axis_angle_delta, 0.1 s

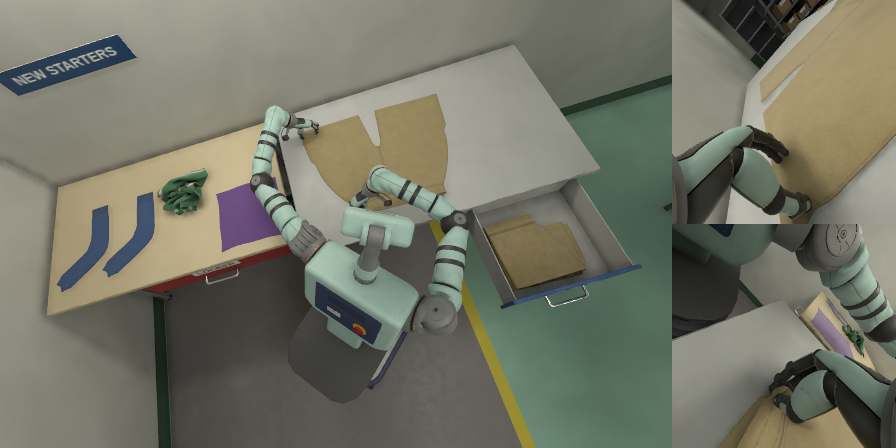R 381 192 812, 2 -2 -100, -73 68 -3, 0, tips 11 38 101, 23 44 104, 4 50 105. L 576 576 818, 4 -1 -100, -82 58 -4, 52, tips 12 -7 105, 18 -72 105, 3 -71 105. Base. Camera -22 -154 1986, 24 31 -92, 54 -83 -14

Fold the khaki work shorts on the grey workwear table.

right position: 0.0 -0.1 -0.4; rotation: -0.97 -0.05 0.22 0.3; thumb: 0.6 1.9 -1.0; index: -0.6 -1.3 -0.7; middle: 0.0 -1.1 -0.5
left position: 0.0 0.0 -0.1; gripper: 5.2; thumb: 0.0 0.0 0.0; index: 0.0 0.0 0.0; middle: 0.0 0.0 0.0
base: 0.0 0.0 0.0
